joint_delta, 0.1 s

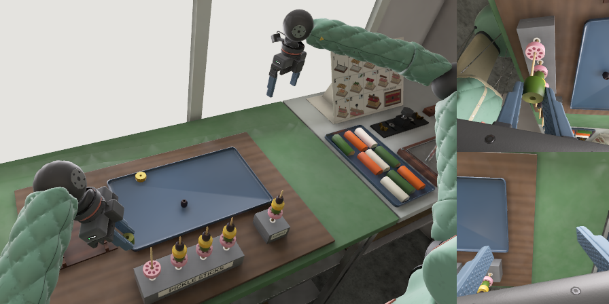R joints 131 50 -112 95 -64 98 -138, 762 -335 1198, 0 0 -100, 0 -100 0, 110. L joints 129 64 -116 109 138 -91 97, 629 328 1113, -29 -41 -86, 81 -59 0, 26. Torso joints 544. Base. Camera 208 533 1809, 48 -56 -67, -68 -72 12

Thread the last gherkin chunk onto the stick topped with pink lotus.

L500500503513501508511498 B500500500
